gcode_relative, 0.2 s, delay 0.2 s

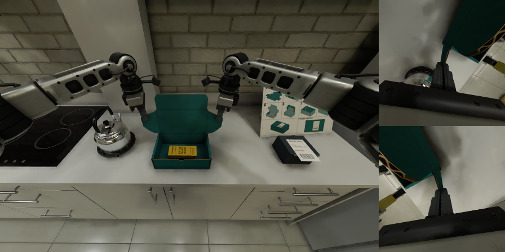R 542 -123 1005, 3 8 -100, 96 -26 1, 2. L 544 185 1005, 3 -8 -100, -97 -25 -1, 2. Base. Head 0 41. Camera 124 0 1326, 75 0 -66, 0 -100 0

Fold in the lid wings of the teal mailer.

T1 G91 G1 X-11.2 Y6.8 Z-0.6 A0.5 B-0.5 C-13.5 S0.0
T2 G91 G1 X-11.3 Y-6.6 Z-0.7 A-0.6 B-0.8 C13.6 S0.3
